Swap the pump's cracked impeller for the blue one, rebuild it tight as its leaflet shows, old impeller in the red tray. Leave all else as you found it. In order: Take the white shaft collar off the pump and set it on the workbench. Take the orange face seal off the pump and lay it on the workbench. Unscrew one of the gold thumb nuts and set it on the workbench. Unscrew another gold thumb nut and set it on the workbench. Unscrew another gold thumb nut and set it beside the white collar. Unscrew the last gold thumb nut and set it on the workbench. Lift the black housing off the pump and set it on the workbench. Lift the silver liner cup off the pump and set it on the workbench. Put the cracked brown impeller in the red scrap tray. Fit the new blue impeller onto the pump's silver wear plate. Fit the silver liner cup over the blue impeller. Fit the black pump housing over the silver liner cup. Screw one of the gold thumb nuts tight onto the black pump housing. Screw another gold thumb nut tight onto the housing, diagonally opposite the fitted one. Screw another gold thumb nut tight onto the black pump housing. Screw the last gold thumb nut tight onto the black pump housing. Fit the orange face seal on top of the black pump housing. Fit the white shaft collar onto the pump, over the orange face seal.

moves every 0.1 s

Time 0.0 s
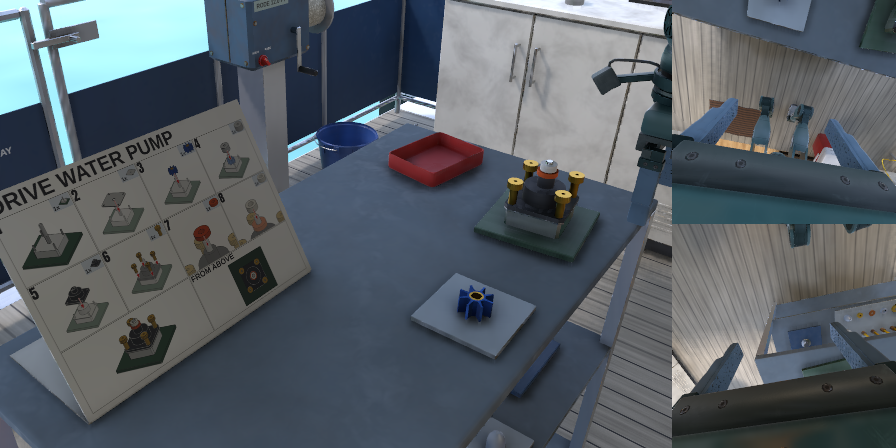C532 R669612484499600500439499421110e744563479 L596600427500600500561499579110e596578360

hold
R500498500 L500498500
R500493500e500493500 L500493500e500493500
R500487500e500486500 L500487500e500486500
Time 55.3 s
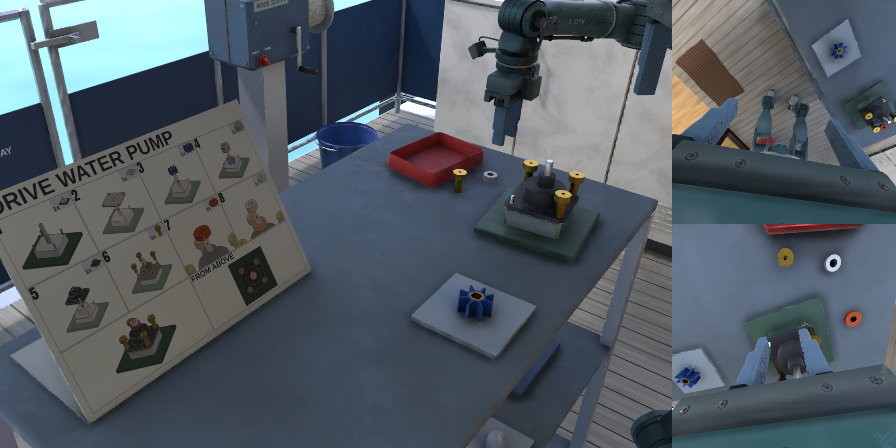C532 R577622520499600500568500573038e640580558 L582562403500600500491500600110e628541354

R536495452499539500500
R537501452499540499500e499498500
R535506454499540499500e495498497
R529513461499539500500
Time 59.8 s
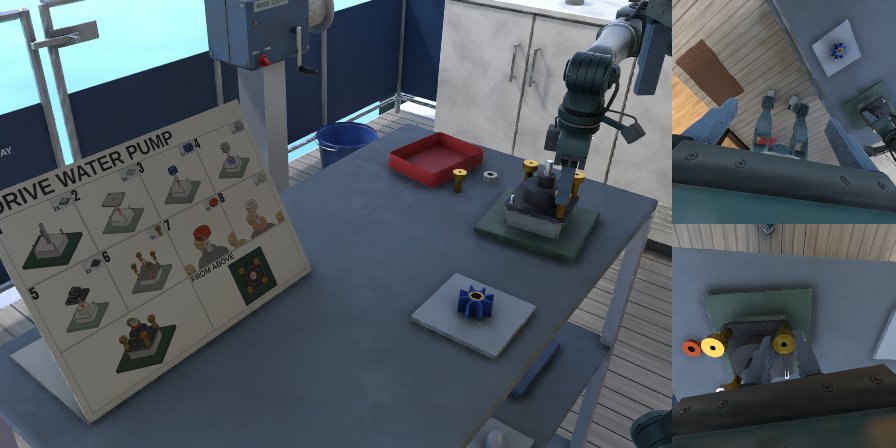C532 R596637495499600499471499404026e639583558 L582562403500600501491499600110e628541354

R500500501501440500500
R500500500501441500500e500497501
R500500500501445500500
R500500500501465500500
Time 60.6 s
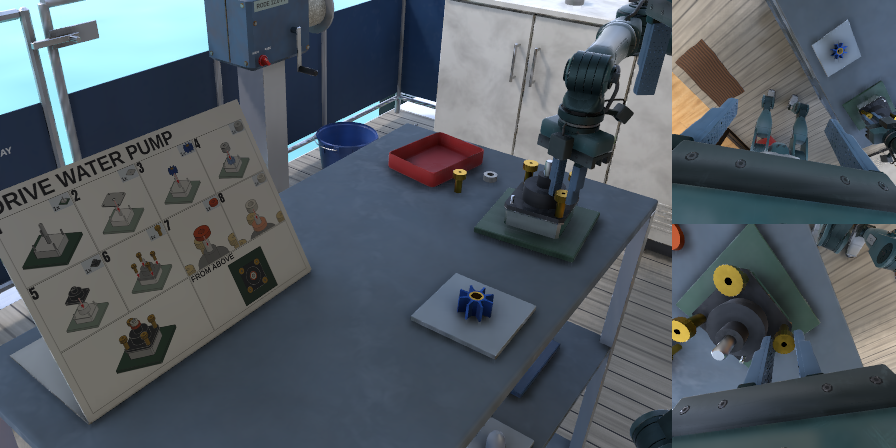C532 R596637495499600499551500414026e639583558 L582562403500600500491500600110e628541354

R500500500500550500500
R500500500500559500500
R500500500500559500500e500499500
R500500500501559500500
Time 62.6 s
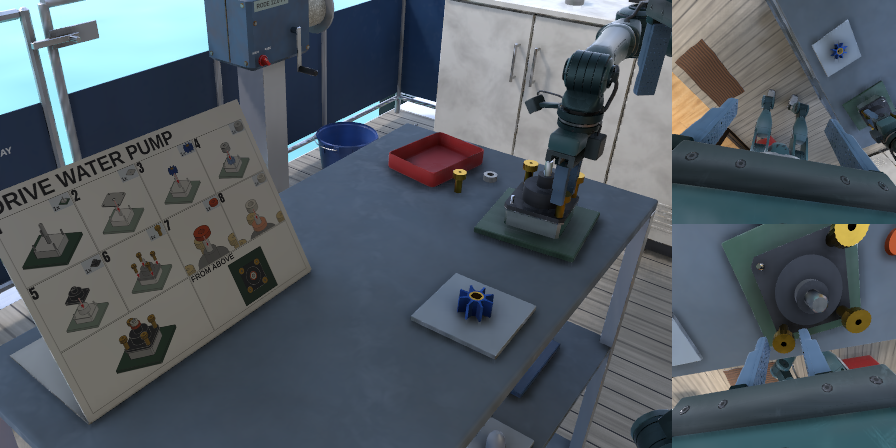C532 R596637495500600499571501571038e639584558 L582562403500600501491499600110e628541354

R500501500500560500500
R500500500500560500500
R500500500500555500478
R500500500501535500500e499497500
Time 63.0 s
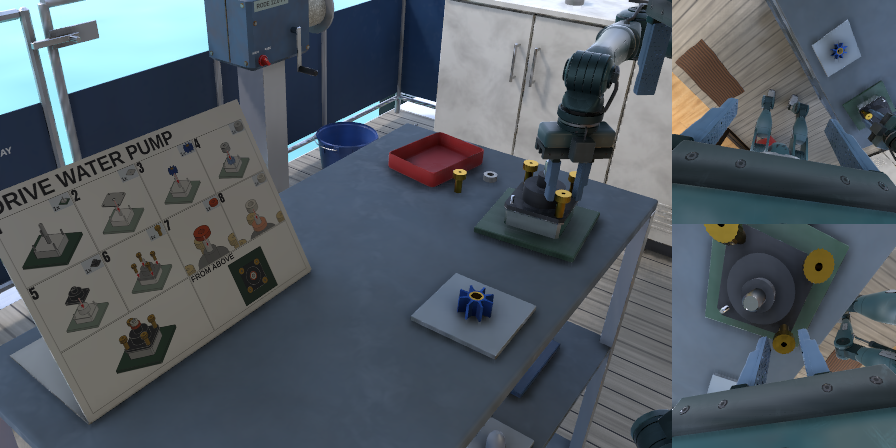C532 R596637495499600499600501496032e639585558 L582562403500600501491499600110e628540354

hold
hold
R500500500500496500500
R500500500500475500500
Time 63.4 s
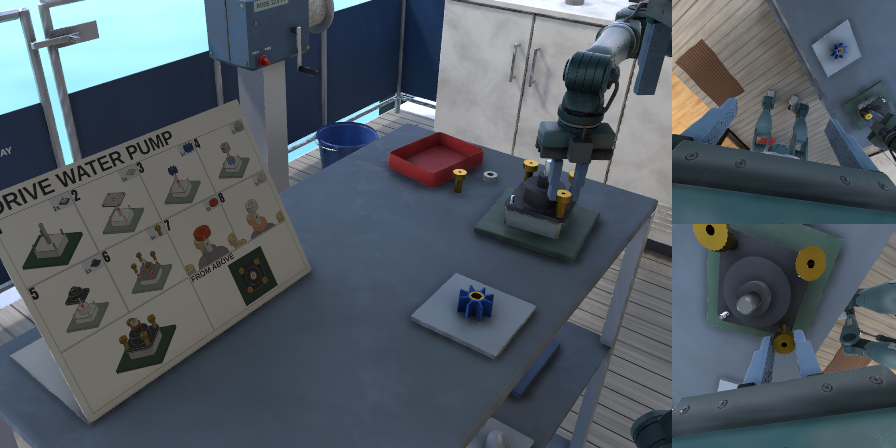C532 R596637495499600500600501498026e639584558 L582562403500600500491500600110e628541354

R500500500500453500500
R500500500500442500500
R500500500500440499500
R501499500500440499500
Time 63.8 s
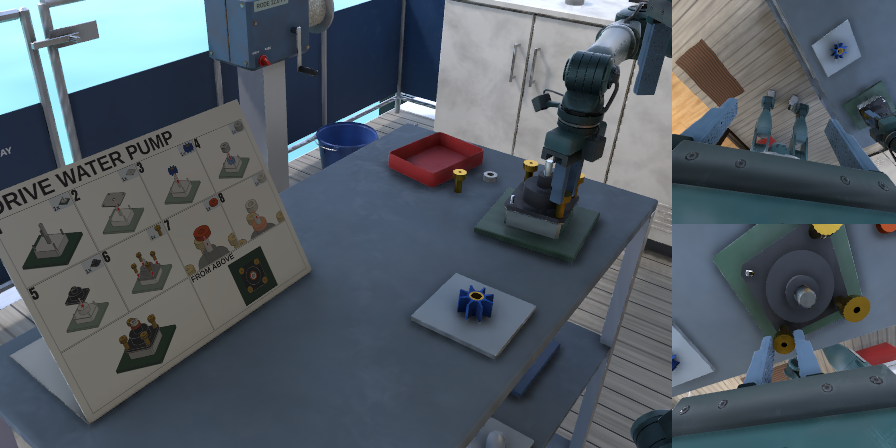C532 R596637495499600500567501574026e639584558 L582562403500600500491500600110e628541354

R501499500500441499500e500496501
R501499500500440499500
R501499500500440499500
R501499500500440499500
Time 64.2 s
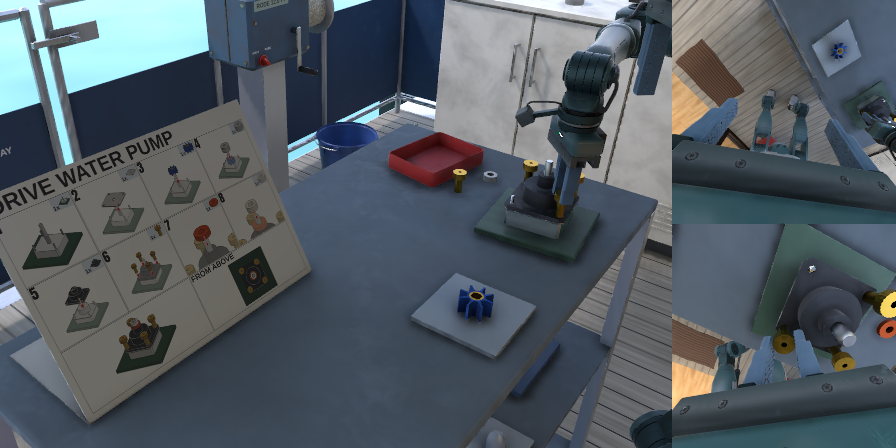C532 R596637495499600499484501599026e639584558 L582562403500600500491500600110e628541354

R501499500500440499500
R501499501500441499500
R501499501500441499500e500498500
R501499501500440499500
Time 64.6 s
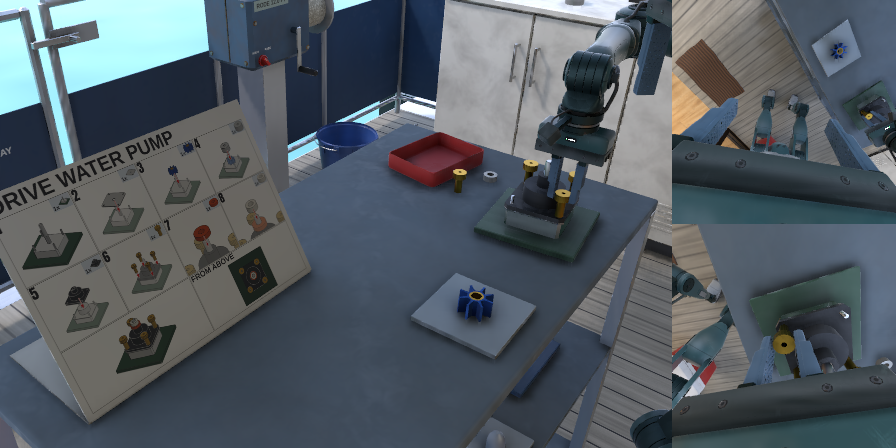C532 R596637495499600499413500550026e639584558 L582561403500600501491499600110e628541354

R501499501501440500500
R500499501501440500500
R500499501501440499500e499498500
R500499501501440499500
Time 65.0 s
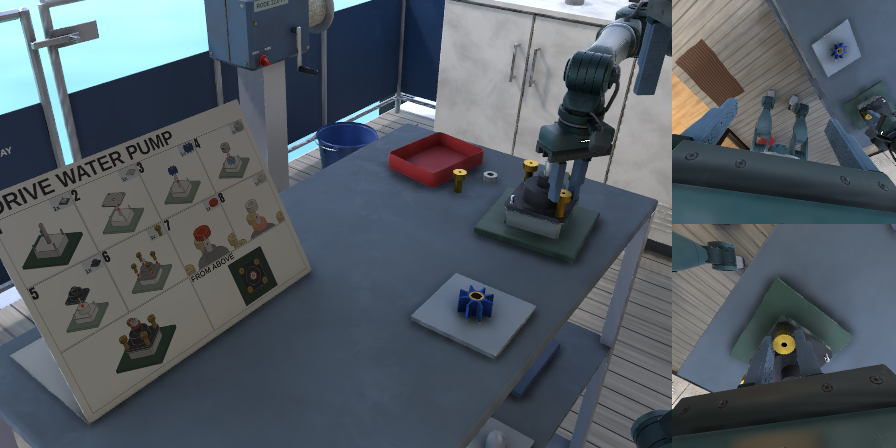C532 R596637495499600500407499463026e639583557 L582562403500600501491499600110e628540354

R500499501500441500500
R500499501500440500500
R500499501500440500500e500496500
R500499501501441500500
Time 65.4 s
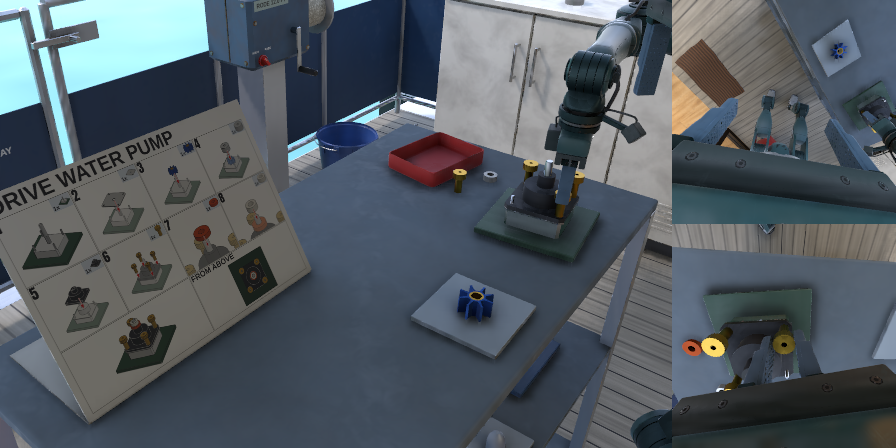C532 R596637495499600499471499404026e639583558 L582562403500600501491499600110e628541354

R499499501501441500500
R499499501501440500500
R499499500501444500500
R499499500501465500500
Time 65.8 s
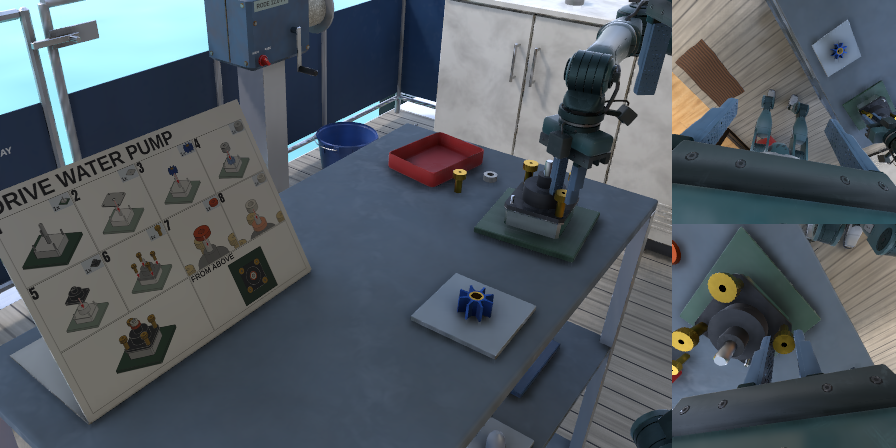C532 R596637495499600499551500414026e639583558 L582562403500600500491500600110e628541354

hold
hold
R500499500500500500500
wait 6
R499498500
hold
hold
R500500500
hold
hold
hold
R500499500500525500512
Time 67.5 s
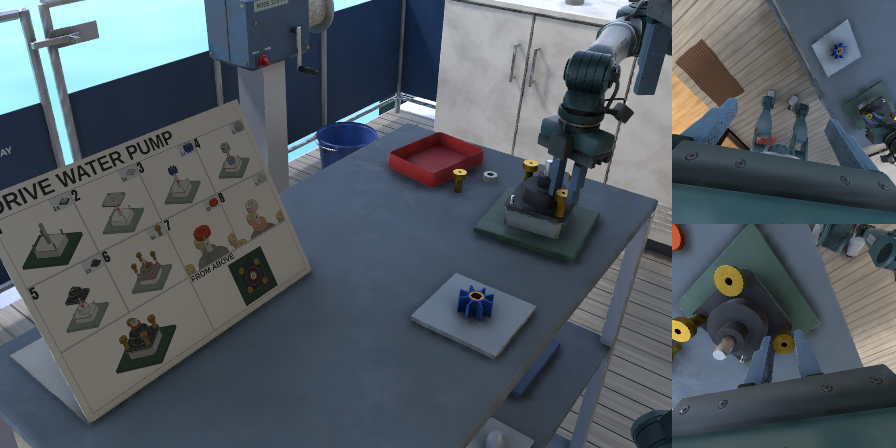C532 R596637495499600499554500416026e639583558 L582562403500600500491500600110e628541354

R499499500500550500500
R500499500500559500500
R500500500500559500500
R500500500500559500500
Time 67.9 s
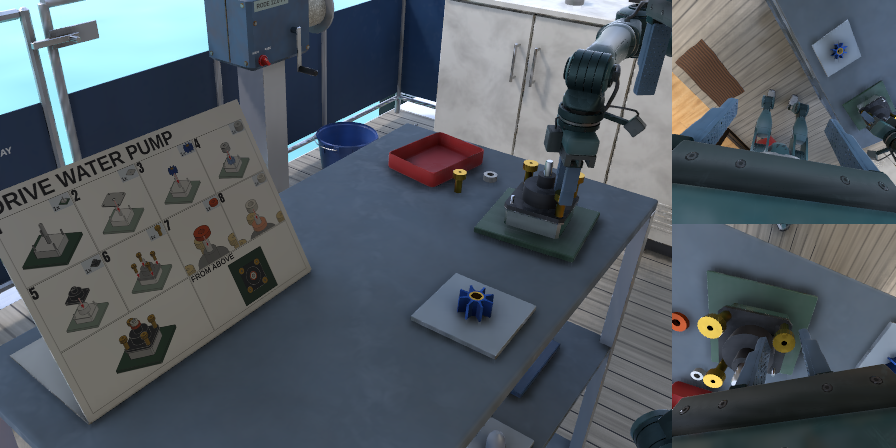C532 R596636495499600499477499403038e639584558 L582562403500600500491499600110e628541354

R500500500500560500500e499499499
R500500500500560500500
R500500500500560500500
R501500500500560500500
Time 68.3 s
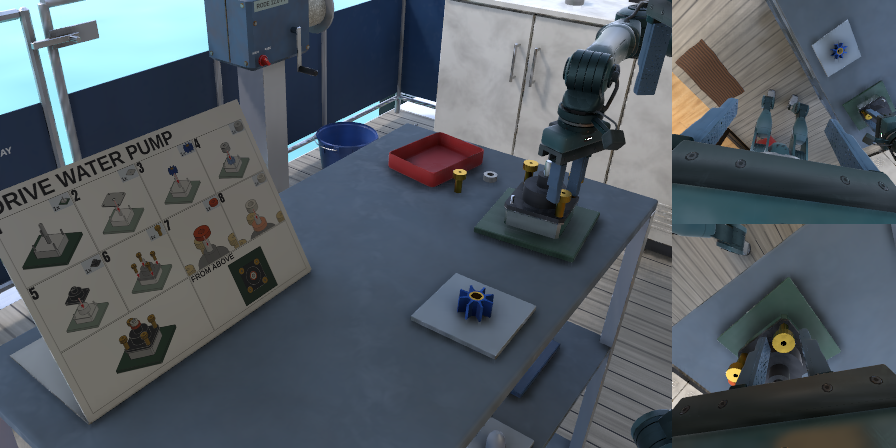C532 R596637495499600500410499457038e639584557 L582562403500600501491499600110e628540354

R500500500500560500500e499498499
R500500500500559500500
R500500500500559500500
R501501500500559500500
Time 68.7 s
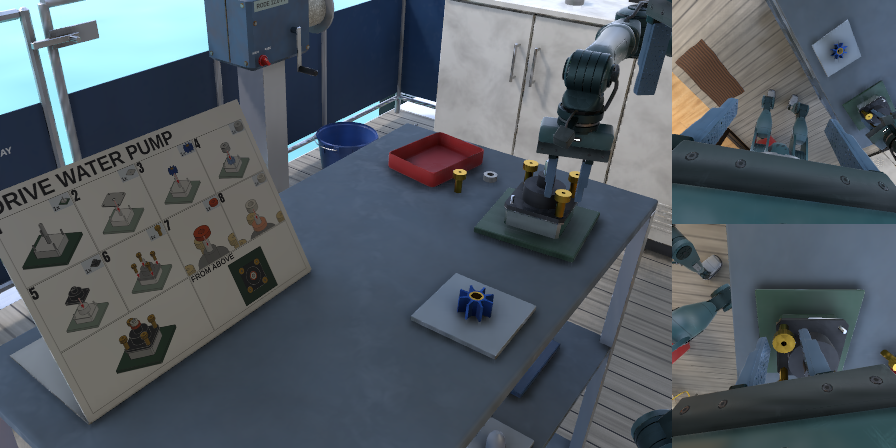C532 R596637495500600499410500544038e639584557 L582562403500600501491499600110e628540354

R500500500501560501500
R500500500501560500500
R500500500500560500500e499498499
R500500500500559501500
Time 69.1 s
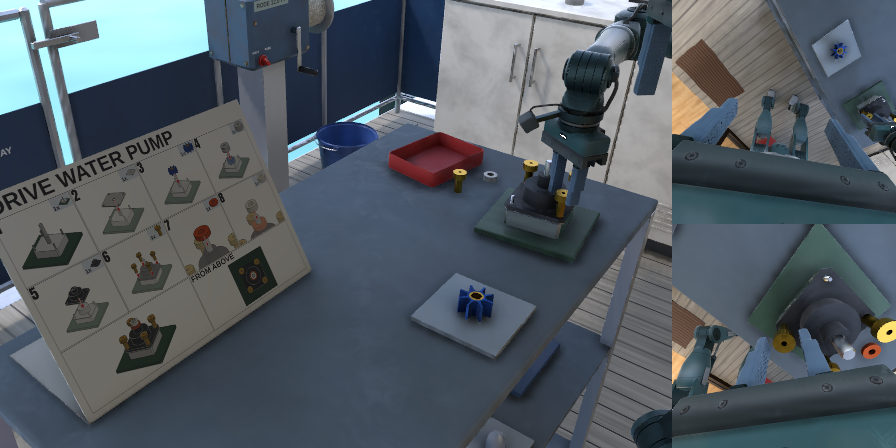C532 R596637495500600500479500598038e639584557 L582562403500600501491499600110e628540354

R500500500500559501500
R500500500500559500500
R500500500500560500500
R500500500500560500500e499498499
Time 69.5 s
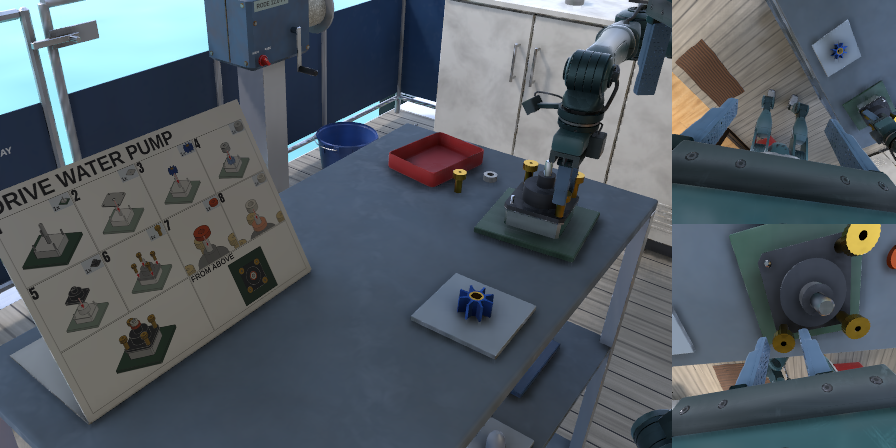C532 R596637495500600499563501578038e639585557 L582562403500600501491499600110e628540354

R500500500500559500500
R499500500500560501500
R500501500500556500478
R500500500500535500500
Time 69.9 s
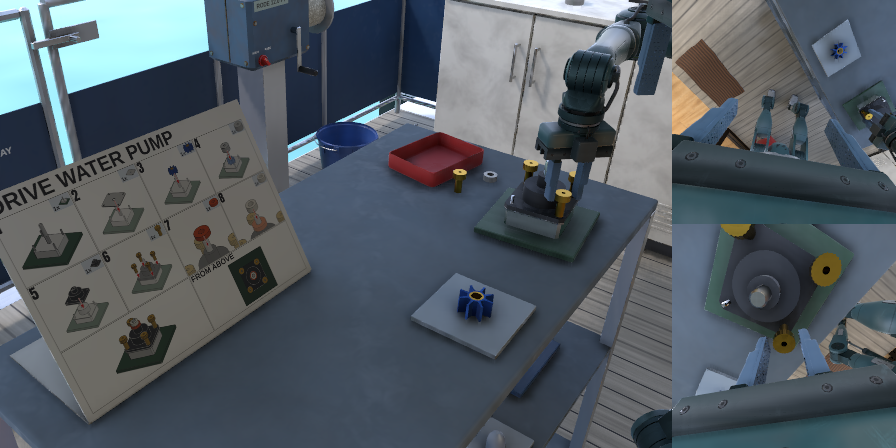C532 R596637495499600499600501502033e639585558 L582562403500600500491499600110e628540354

R500500500500512500500
hold
R500500500500496500500
R500500500500475500500
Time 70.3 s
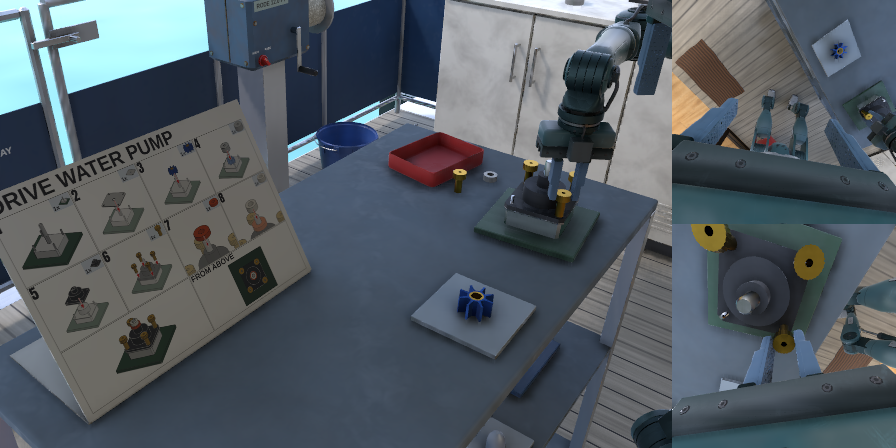C532 R596637495499600499600501493026e639585557 L582562403500600500491500600110e628540354

R500500500500453500500
R500500500500442500500e499497499
R500500500500441500500
R500500500500440500500
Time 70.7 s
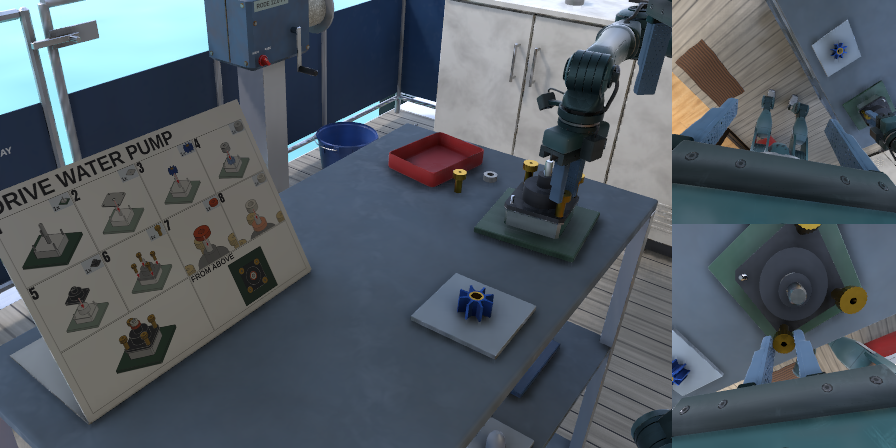C532 R596637495499600499575501566026e639584558 L582561403500600500491500600110e628540354

R500500500500440500500
R500500500500440499500
R500500500500440499500
R500500500500440500500e500496501
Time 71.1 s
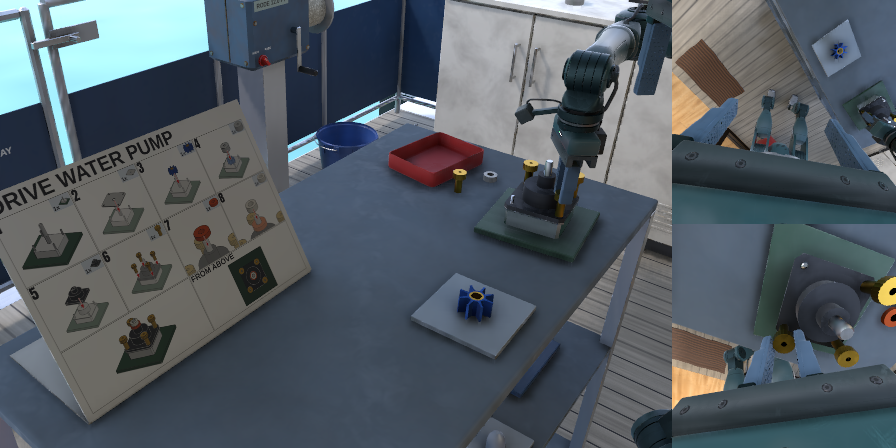C532 R596637495500600499495501600026e639585557 L582562403500600500491500600110e628540354

R500500500500441500500
R500500500500441500500
R500500500500440500500
R500500500500440500500
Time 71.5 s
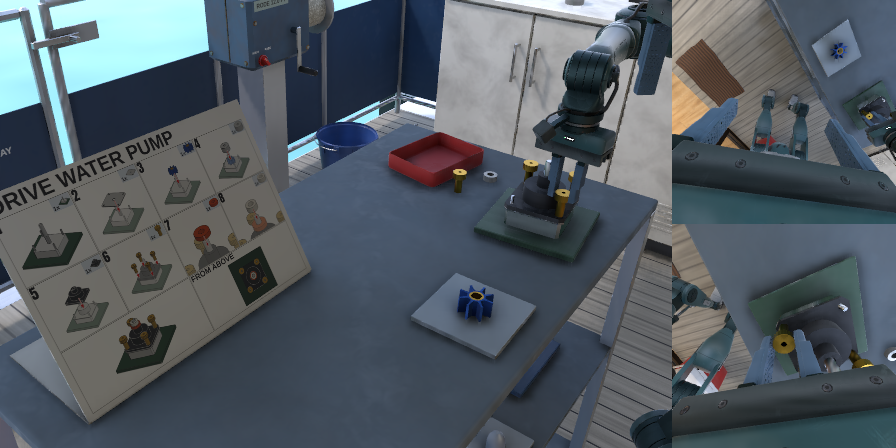C532 R596637495500600500419500559026e639584557 L582561403500600500491500600110e628541354

R500500500500440500500
R500500500500440500500e500497500
R500499500500440500500
R500499500500440500500
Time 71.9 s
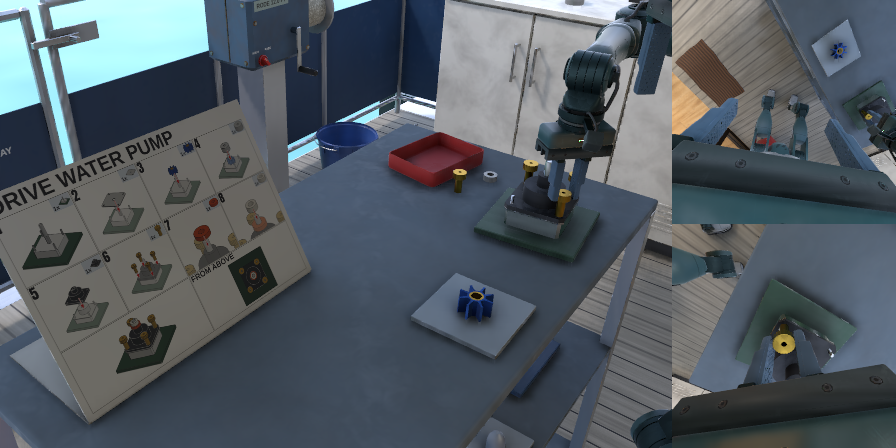C532 R596637495499600500404499474026e639584557 L582561403500600501491499600110e628540354

R500499500500440500500
R500499500500440500500
R500499500501441500500
R500499500501441500500e500496501
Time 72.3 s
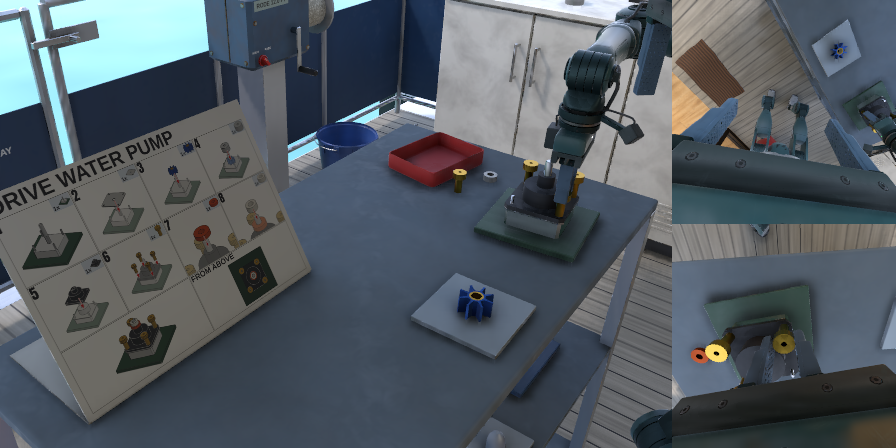C532 R596637495499600500460499408026e639584558 L582562403500600500491500600110e628541354

R500499500500440499500
R500499500500440499500
R500499500500444500500
R500499500500465500500
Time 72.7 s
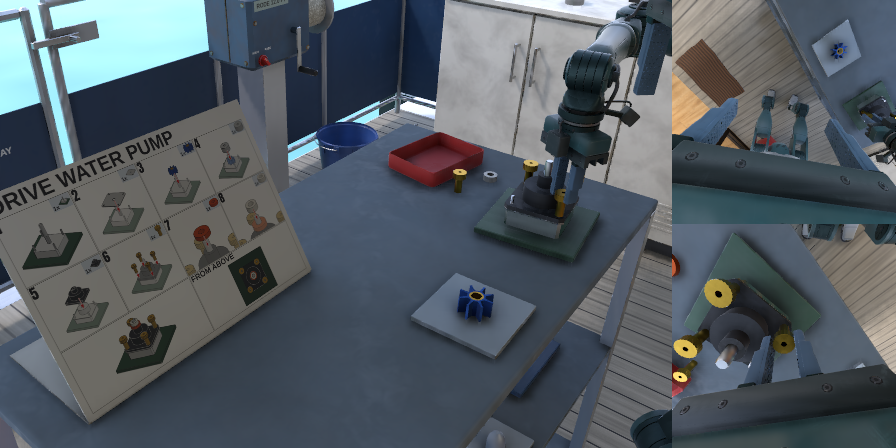C532 R596637495499600499545500411026e639583558 L582562403500600500491500600110e628541354

R500499500500488500500
R500499500500498500500
hold
R500499500500504500512
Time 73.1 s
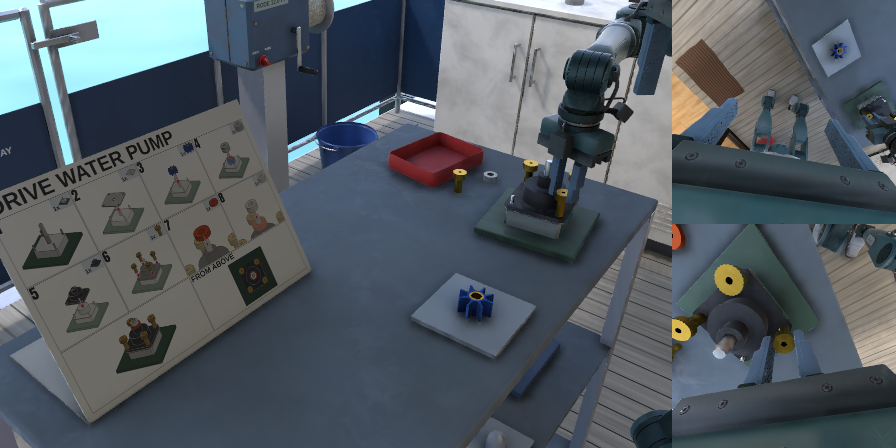C532 R596637495499600499555500416026e639583558 L582562403500600500491500600110e628541354

R500500500500525500500
R500500500501547500500
R500500500501557500500e499498500
R500500500500560500500
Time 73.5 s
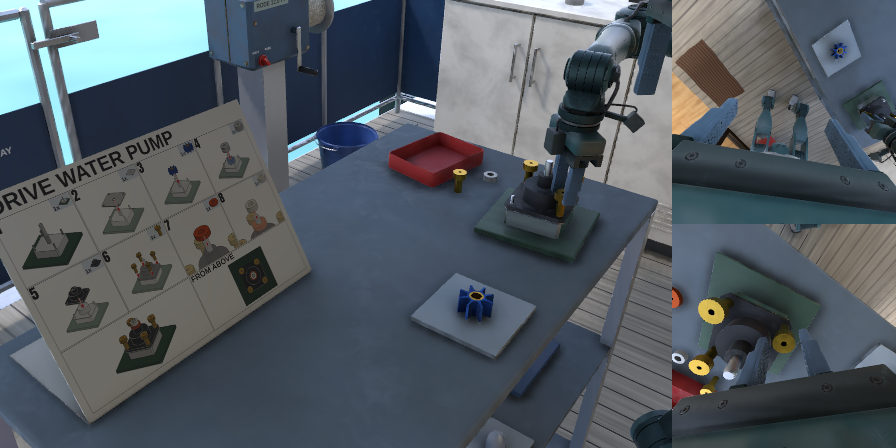C532 R596636495499600500499500400038e639583557 L582562403500600500491500600110e628541354

R500500500500560500500
R500501500500560500500
R500500500500560501500
R500500500500560501500e501498501
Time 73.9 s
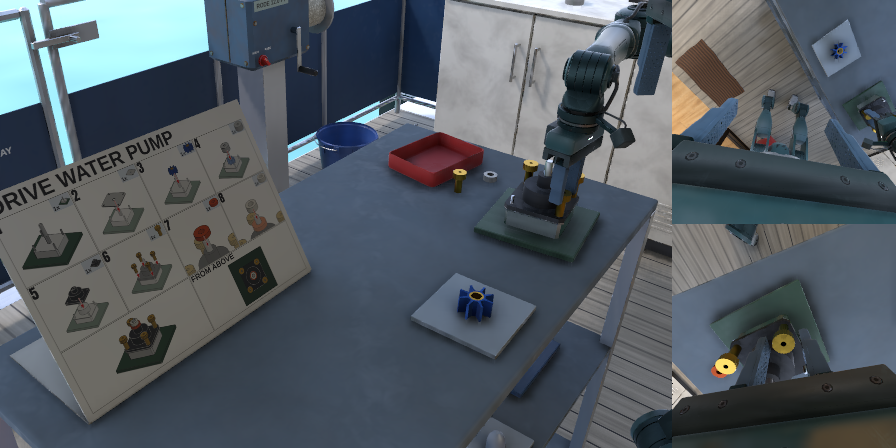C532 R596637495499600500421500438038e639584557 L582562403500600500491500600110e628541354

R501500500500560500500
R500500500500560500500
R500501500500559500500
R500500500500559501500
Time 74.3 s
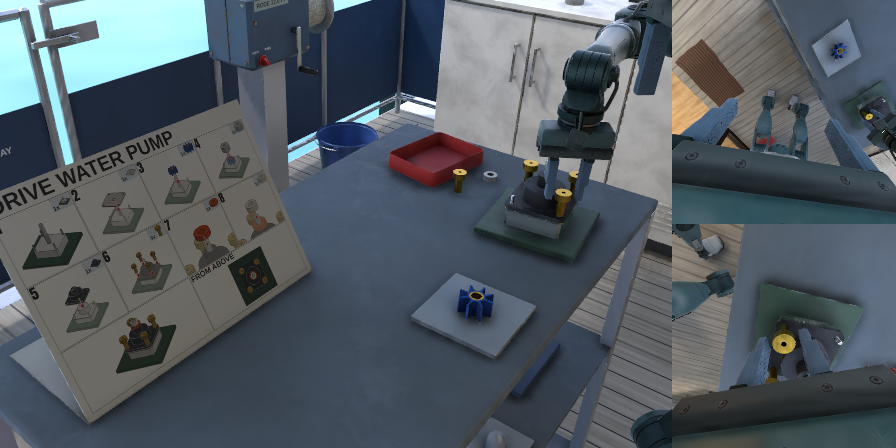C532 R596637495500600500403500523038e639584557 L582562403500600501491499600110e628540354

R500500500500560501500
R500500500500560500500e499498499
R500500500500559500500
R500500500500560500500
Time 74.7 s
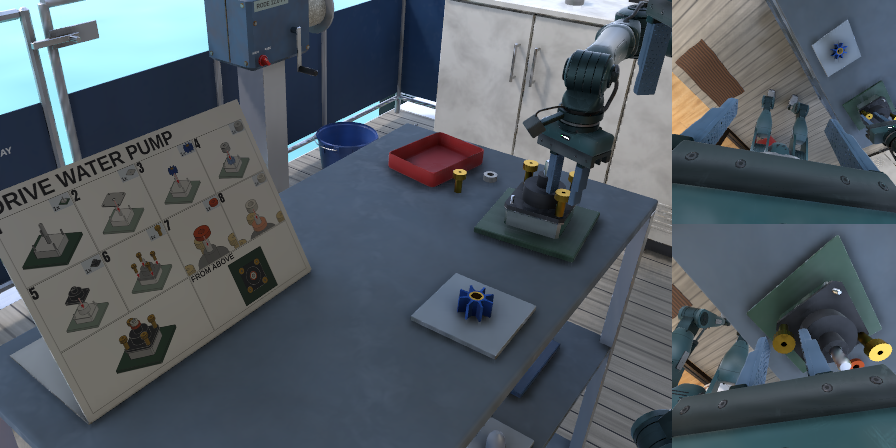C532 R596637495500600500457500590038e639584557 L582562403500600500491499600110e628540354

R500500500500560500500
R500500500500559500500
R500500500500559501500
R500500500500560501500e501498501
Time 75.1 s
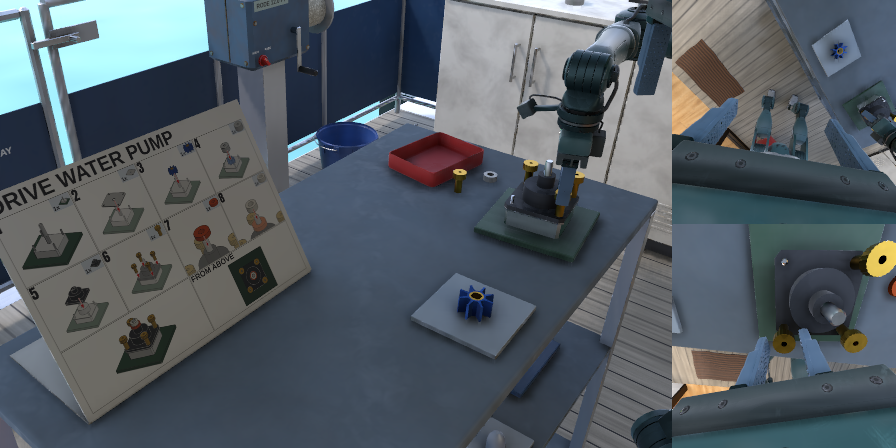C532 R596637495499600499543501590038e639585558 L582562403500600501491499600110e628540354

R500500500500560500500
R500500500500559500500
R500501500500560500500
R500500500500556500478
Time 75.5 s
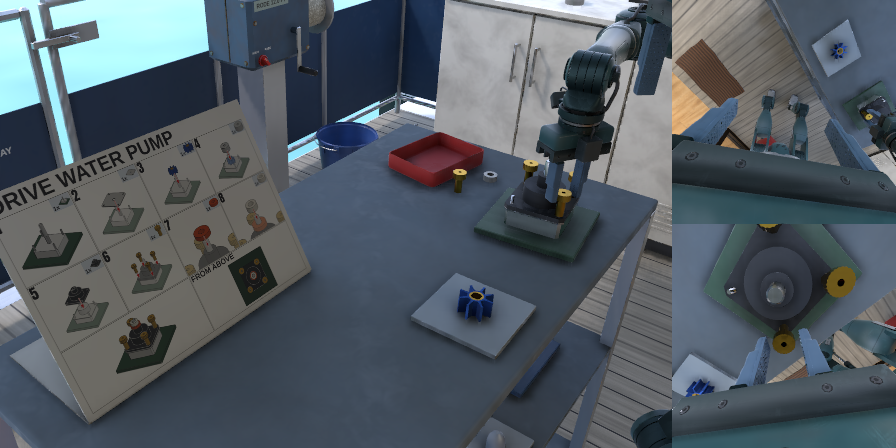C532 R596637495499600499598501522038e639585558 L582562403500600501491499600110e628540354

R500500500500535500500
hold
hold
hold
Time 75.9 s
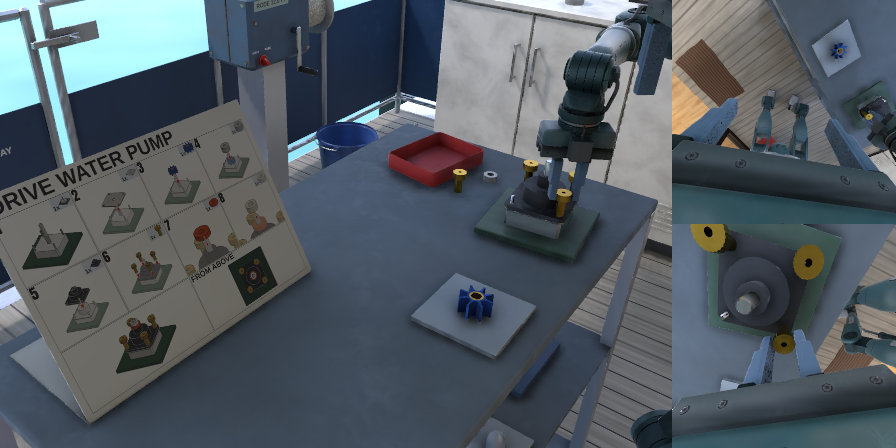C532 R596637495499600499600501491026e639585558 L582562403500600500491500600110e628540354

R500500500500500500500
R500500500500496500500
R500500500500475500500e499497499
R500500500500453500500
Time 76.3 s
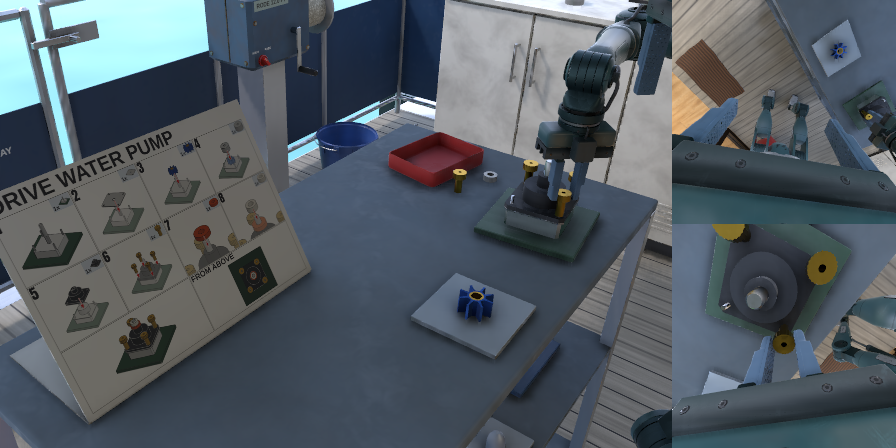C532 R596637495499600499599501517026e639585558 L582561403500600500491500600110e628540354

R500500500500443499500
R500500500500441499500
R500500500500440500500
R500500500500440500500e499497499
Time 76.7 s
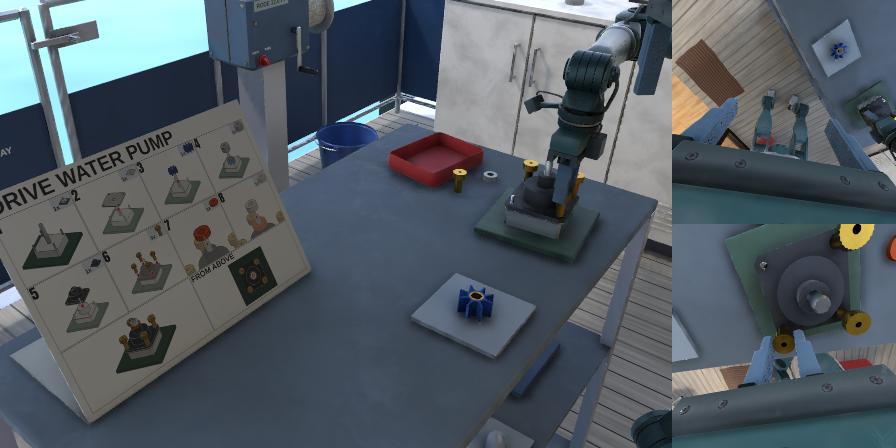C532 R596637495499600499549501587026e639585558 L582562403500600500491500600110e628540354

R500500500500440499500
R500500500500440499500
R500500500500441500500
R500500500500440500500
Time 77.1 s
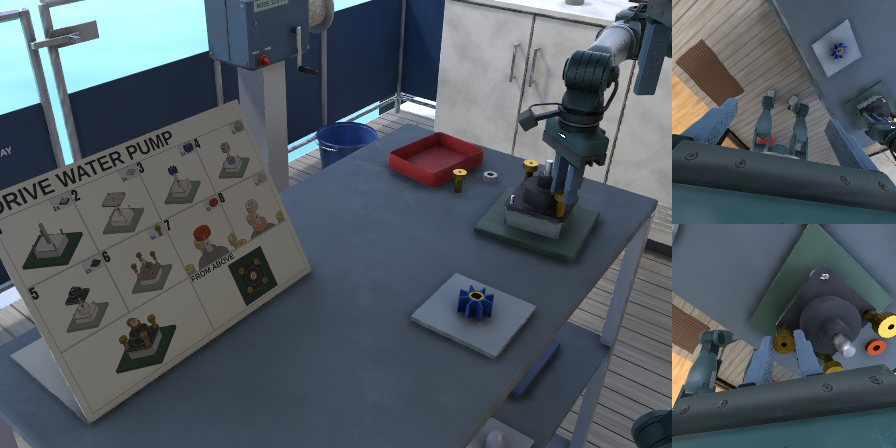C532 R596637495500600499463501593026e639585557 L582562403500600500491500600110e628540354

R500500500500440500500e500497501
R500500500500441500500
R500500500500440500500
R500500500500440500500
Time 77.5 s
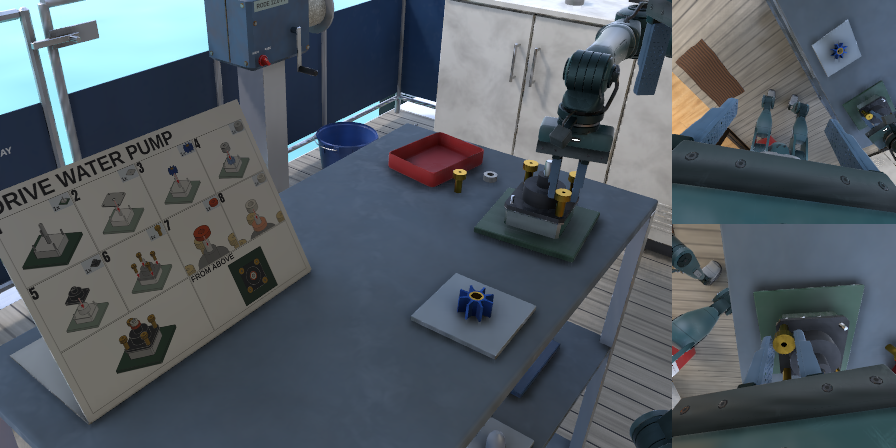C532 R596637495499600499404500529026e639584557 L582561403500600500491500600110e628541354

R500500500500440500500
R500500500500440500500
R500500500500440500500e500496500
R500500500500440500500
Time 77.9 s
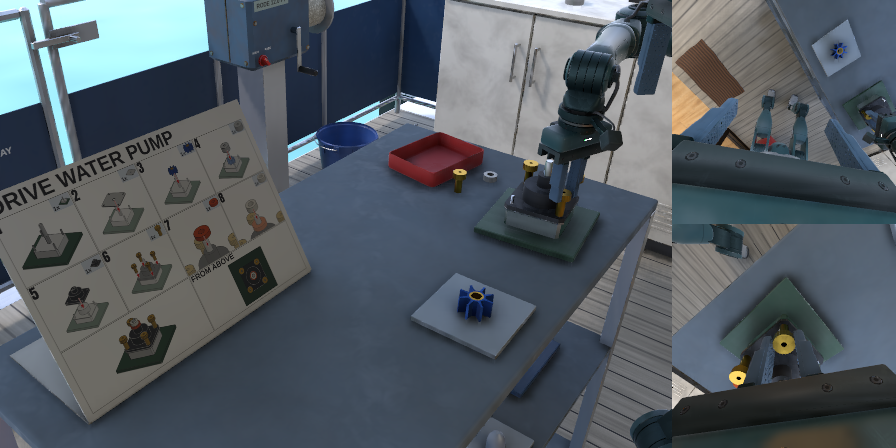C532 R596637495499600500418499443026e639584557 L582561403500600501491499600110e628541354

R500500500500441500500
R500500500500441500500
R500500500500440500500
R500500500501440500500
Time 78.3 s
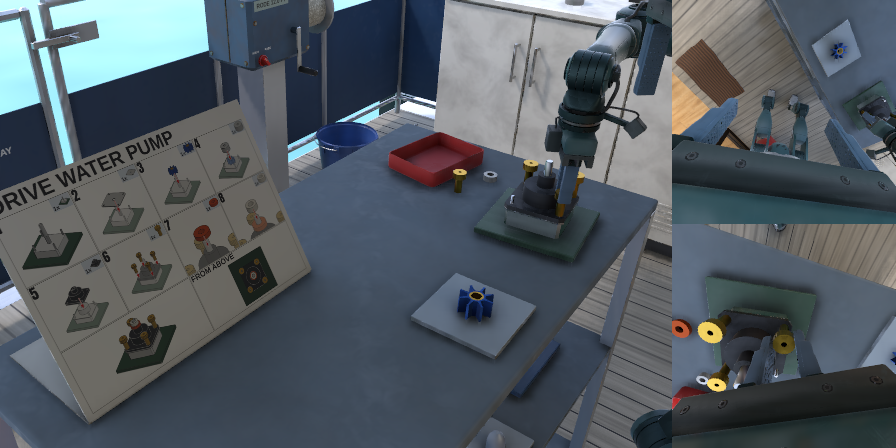C532 R596637495499600499493499400026e639584558 L582562403500600501491499600110e628541354

R500500500501440500500
R500500500500444500500e499496499
R500500500500465500500
hold
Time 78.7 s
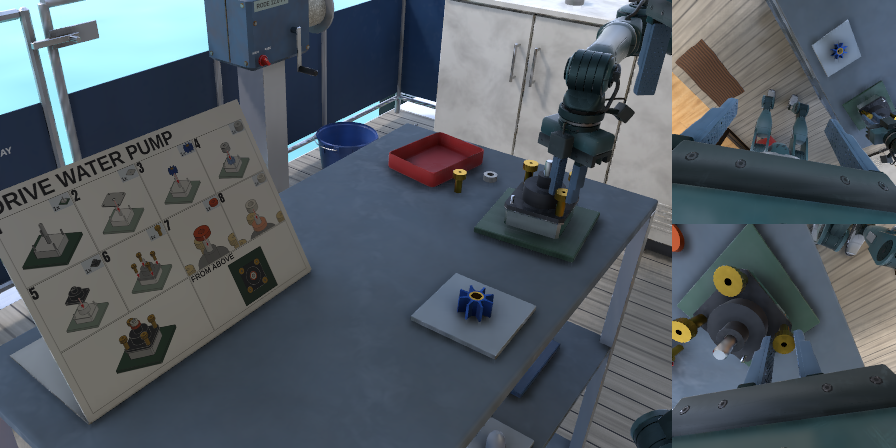C532 R596637495499600499554500416026e639583558 L582562403500600501491499600110e628541354

R500500500501498500500
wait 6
R500501500500500500500
hold
hold
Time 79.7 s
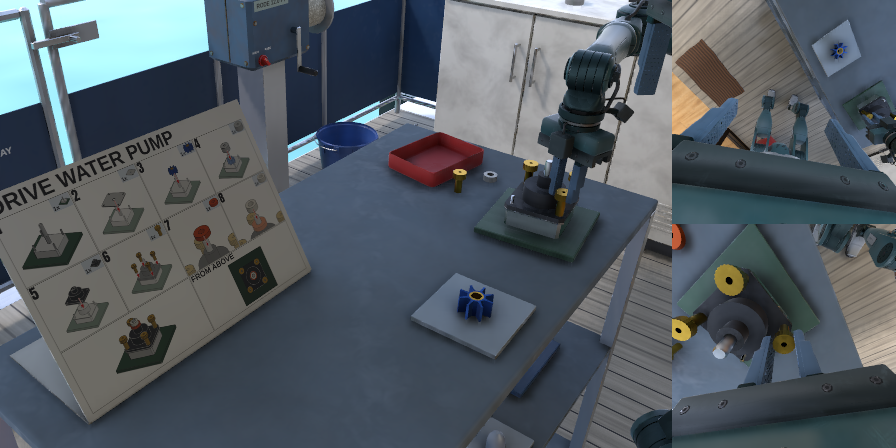C532 R596637495499600499555500416026e639583558 L582562403500600500491499600110e628541354

R500501500500525500512
R500501500500550500500
R500500500500559500500
R500499500500559500500
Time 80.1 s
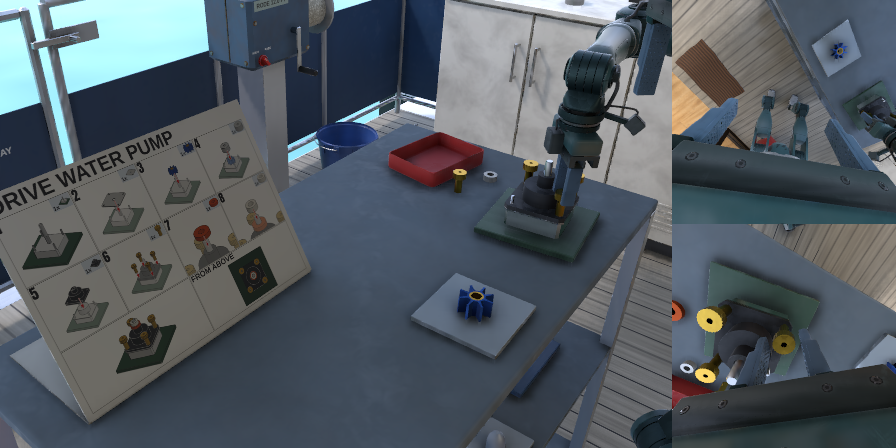C532 R596637495499600500488499401038e639584558 L582562403500600500491500600110e628541354

R500500500500559500500
R500500500500560500500e499498499
R500500500500560500500
R500500500500560500500
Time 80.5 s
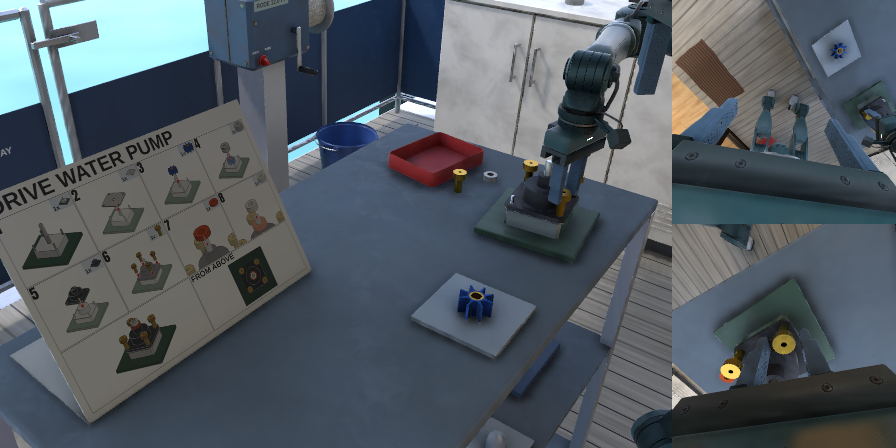C532 R596637495500600500415499447038e639583557 L582562403500600501491499600110e628540354

R500501501500560500500
R500500501500560501500
R500499500500560501500
R500500500500560500500e499499499
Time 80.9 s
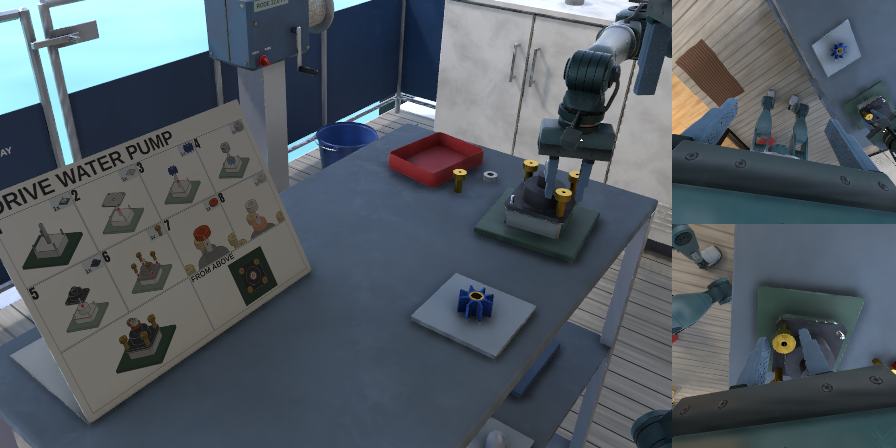C532 R596637495499600500406499534038e639585558 L582562403500600500491500600110e628540354

R500500500500559500500
R500500500500560500500
R500500500500560500500
R500500500500560500500e499499499
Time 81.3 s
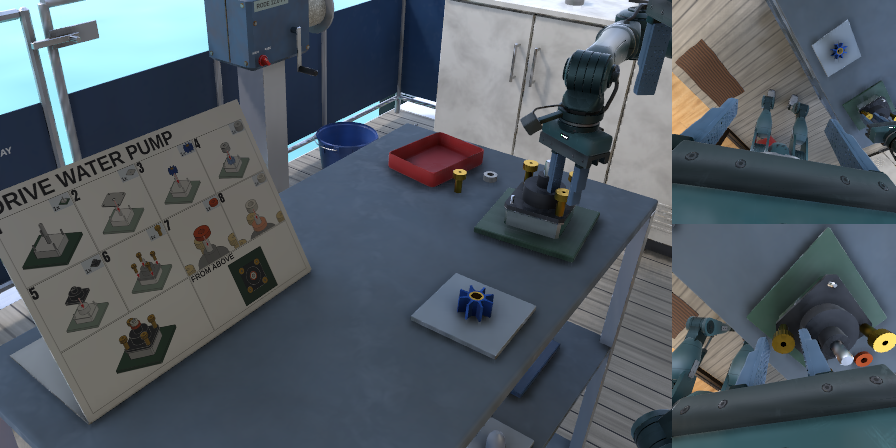C532 R596637495500600499467500595038e639585557 L582562403500600500491500600110e628540354

R500500500500560500500
R500500500500560500500
R500500500500559500500
R500500500500559500500e499498499
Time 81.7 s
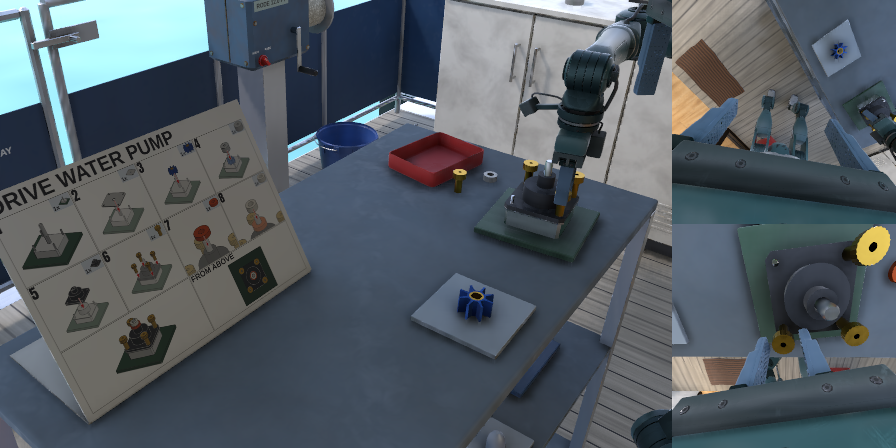C532 R596637495500600499553501585038e639585558 L582562403500600501491499600110e628540354

R500500499500559500500
R500500500501559500500
R500500500501559500500
R500500500500556500478
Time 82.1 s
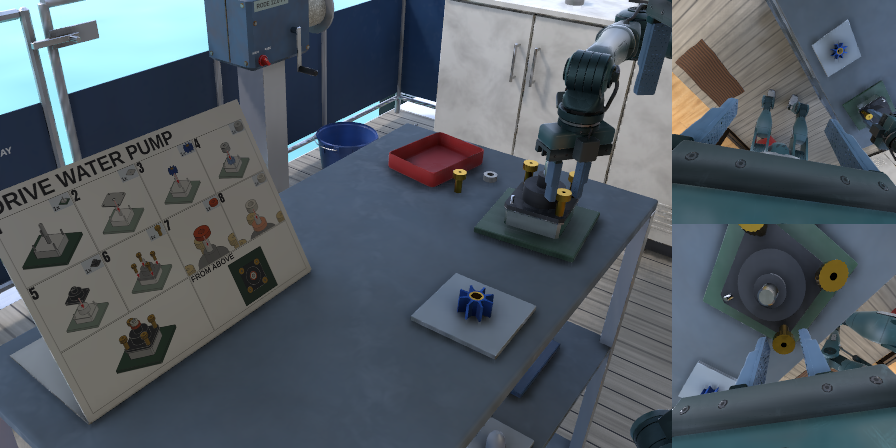C532 R596637495499600500599501512038e639585557 L582562403500600500491499600110e628541354

R500500500500535500500
R500500500500513500500
hold
R500500500500496500500
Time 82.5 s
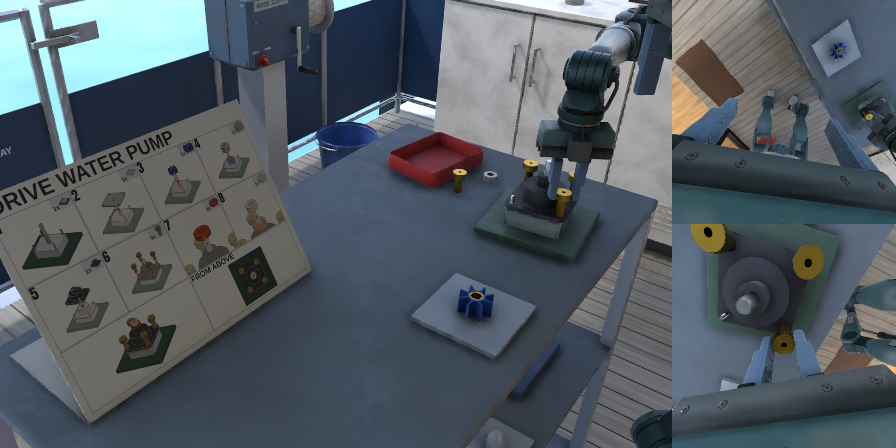C532 R596637495499600499600501492026e639585557 L582562403500600500491500600110e628541354

R500500500500476500500
R500500500500454500500e499497499
R500500500500444500500
R500500500500442500500
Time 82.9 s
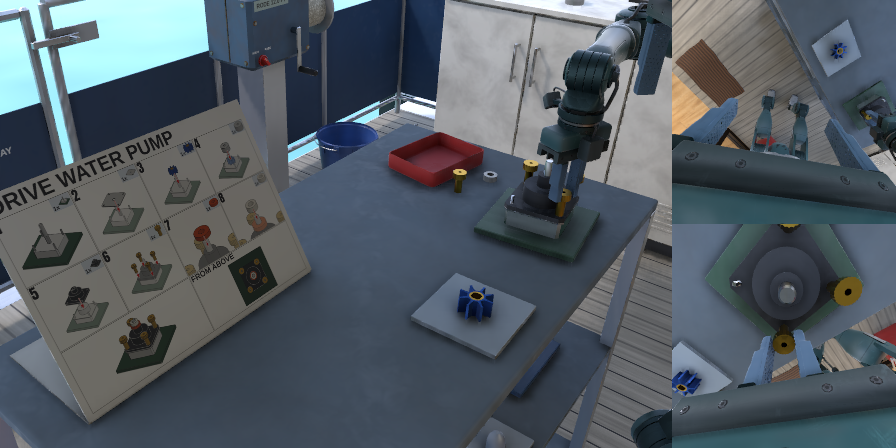C532 R596637495499600499583501555026e639585557 L582562403500600501491499600110e628540354

R500500500500442500500
R500500500500442500500
R500500500500442499500
R500500500500442499500e499496500
